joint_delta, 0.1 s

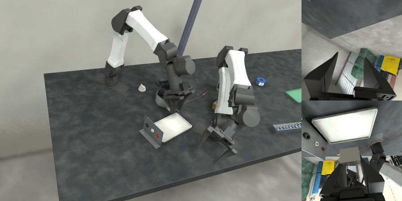R joints 80 11 98 36 94 4, 144 116 114, 17 55 -82, -96 27 -2, 39. L joints -30 -43 147 32 54 -12, 290 326 112, 78 -23 -58, 8 96 -26, 75. Camera 959 404 840, -69 -35 -63, -53 84 12

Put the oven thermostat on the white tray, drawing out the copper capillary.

R494506584402497495490
